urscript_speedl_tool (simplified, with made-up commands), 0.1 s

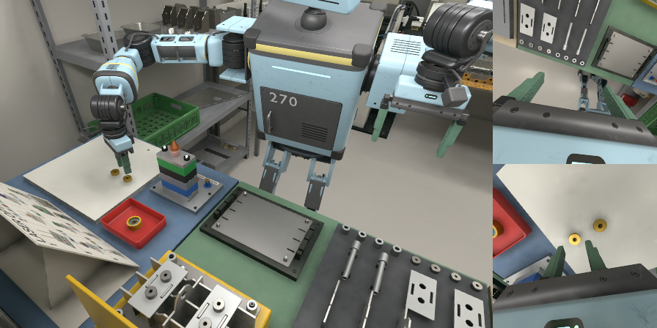R -374 587 735, 0 100 -1, -67 0 75, 39. L 332 305 484, 0 100 0, -91 0 42, 110. Base. Camera 648, 2 61 79, 100 -3 0

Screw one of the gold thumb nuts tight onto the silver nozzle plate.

right: speedl(in_tool([-0.001, 0.000, 0.009, 0.00, 0.00, 0.00]), a=5)
right: rq_move(165)
left: speedl(in_tool([0.000, 0.000, 0.000, 0.00, 0.00, 0.00]), a=5)
left: rq_move(0)
set_base([0.000, 0.000, 0.00])
